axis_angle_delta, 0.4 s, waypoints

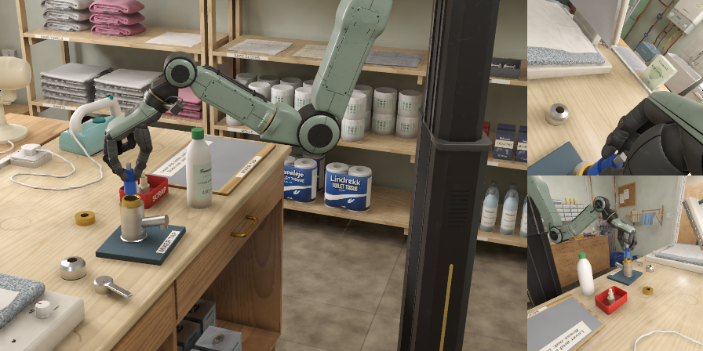R 625 88 186, 1 1 -100, 99 14 1, 9, tips 19 40 148, 31 67 150, 8 69 149, -14 51 68. Camera 306 1645 850, 1 -92 -40, -100 -1 1

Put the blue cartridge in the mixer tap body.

position: 0.0 0.0 -1.7; rotation: 0.47 -0.36 -0.80 1.6; gripper: 0.0; thumb: 0.2 2.3 -0.8; index: -0.2 -1.1 -0.5; middle: 0.0 -1.1 -0.5; ring: 0.0 0.0 0.0
